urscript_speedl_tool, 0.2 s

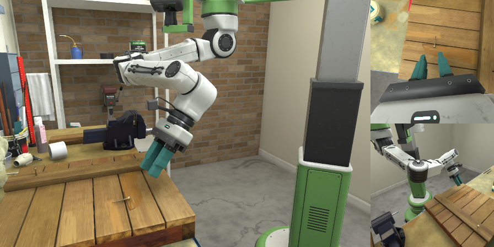R -85 263 575, -53 80 -30, -60 -10 79, 29. Camera 1298, 0 25 97, 100 0 0

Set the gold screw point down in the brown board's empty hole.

speedl(in_tool([0.035, 0.026, 0.153, -0.30, 0.33, 0.72]), a=5)
rq_move(175)
